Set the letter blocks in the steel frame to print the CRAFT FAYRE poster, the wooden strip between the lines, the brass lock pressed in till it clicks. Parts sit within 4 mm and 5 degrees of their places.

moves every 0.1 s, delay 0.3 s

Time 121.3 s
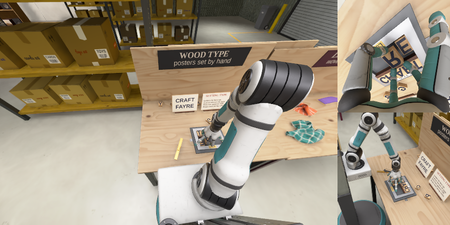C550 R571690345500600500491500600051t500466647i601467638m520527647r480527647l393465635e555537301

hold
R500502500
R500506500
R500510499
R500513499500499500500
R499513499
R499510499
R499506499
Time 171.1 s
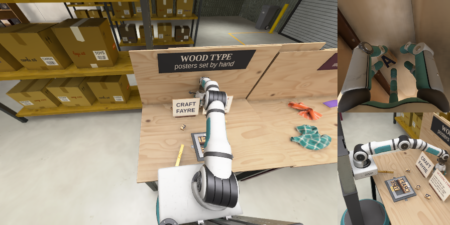C550 R572695443500600500592500539057t500463646i535489646m521530647r479529647l465488647e556596349

Rt500496500i503499500m503503500r498503500l497499500
R501499498500501500500t500493500i507498500m505505500r496506500l493498500
R502500496499501500500t500490500i510497500m506508500r494508500l490497500
R502502495498501500500t500492500r495507500
R502503495498501500500i505498500
R502504495498501500500
R502507496
R501510497499500500500
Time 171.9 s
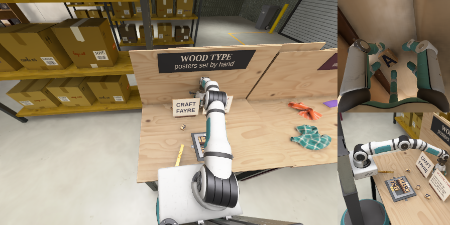C550 R572696442500600498592500538075t500454646i543486647m527537647r474537647l457486647e556597349

R500511498
R500509499
R500505499
R500502499
hold
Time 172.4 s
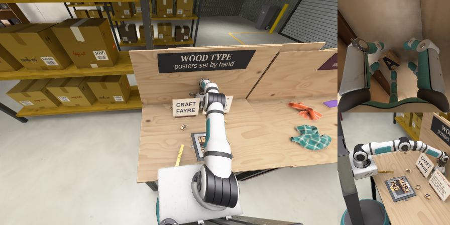C550 R573700441500600496593501537079t500452646i545485647m528538647r472539647l455485647e556600350

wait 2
Rt500503500i497501500m498496500r502497500l503501500
Rt500507500i494502500m496494500r504494500l507502500
Rt500510500i490503500m494491500r506491500l510503500
Rt500511500i489504500m493491500r507490500l511504500
Rt500511500i489504500m493490500r507490500l511504500
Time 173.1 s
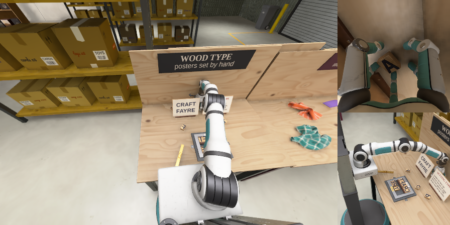C550 R573702441500600496593501537078t500452646i545485647m527538647r472538647l455485647e556602350

Rt500511500i489504500m493490500r507490500l512504500
Rt500511500i489504500m493490500r507490500l512504500
Rt500499500i488504500m496495499r500500499l500500499
Rt500504498i498500499m496496497r504494497l506502497
Rt500507496i498500497m494494495r506491495l509503495
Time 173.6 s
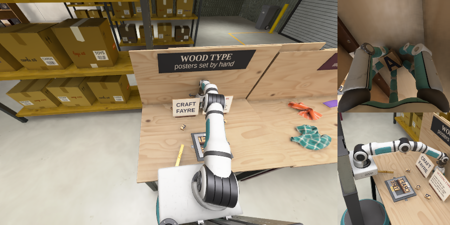C550 R573702441500600496593501537049t500467647i531490647m518525647r481527648l469490647e556602350

Rm495496496r506491496
Rl509503497
Rt500506498r504491497
Rm494496498l508502497
hold
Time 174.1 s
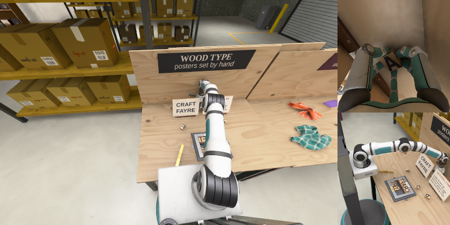C550 R573702441500600496593501537046t500468647i522493645m518523647r482526647l470490647e556602350

hold
R500497499
R500495500
R500490502501500500500
R499487503502499500500
